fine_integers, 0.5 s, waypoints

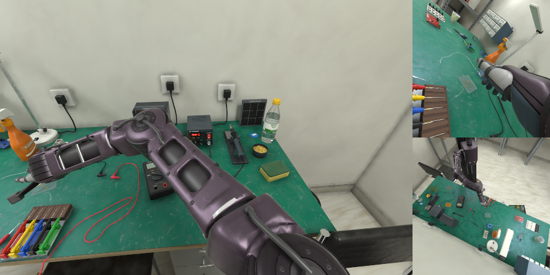R 704 -83 106, 27 1 -96, 96 5 27, 0, tips 54 81 67, 20 67 88, 4 71 93, -11 66 89, -26 58 77. Base. Head -54 36. Camera 104 -72 545, 48 -65 -59, -81 -59 0
70435,-8306,10633,20226,21328,2862,0,5400,8069,6658,1981,6723,8796,369,7051,9344,-1136,6579,8851,-2640,5778,7662,0,0,0,-9373,6244

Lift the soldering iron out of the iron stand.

64145,-20505,14182,23649,17796,3464,0,5408,8062,6660,1983,6709,8792,365,7036,9340,-1138,6633,8877,-2646,5714,7632,11,10,0,-9370,6243
